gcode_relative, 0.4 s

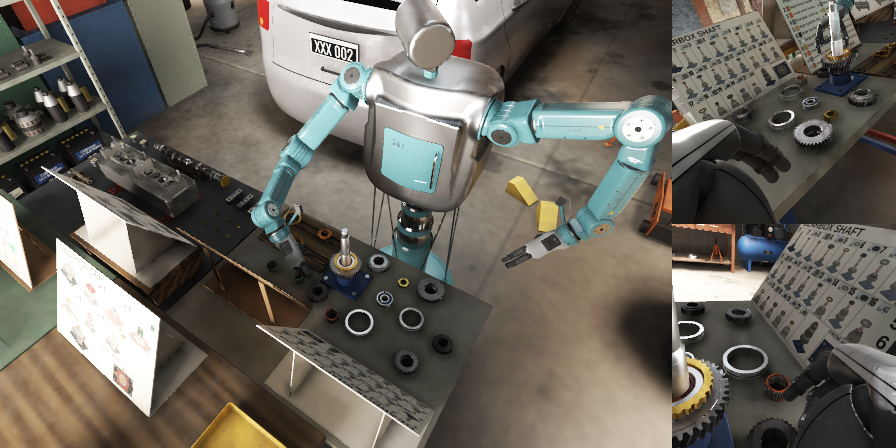R 528 -112 100, -35 36 -86, 72 69 -1, 54, tips 15 0 124, 15 94 125, 6 44 74. L 185 400 145, -15 -41 -90, -93 37 -2, 78, tips 15 0 125, 24 -93 125, 6 -93 125. Base. Camera 1075 396 1105, -54 -40 -74, -56 83 -4

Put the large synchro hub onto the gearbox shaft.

T1 G91 G1 X10.5 Y-0.4 Z-25.8 A0.1 B0.0 C0.4 S53.3
T2 G91 G1 X65.1 Y-31.4 Z-12.7 A-5.4 B3.1 C4.3 S78.1
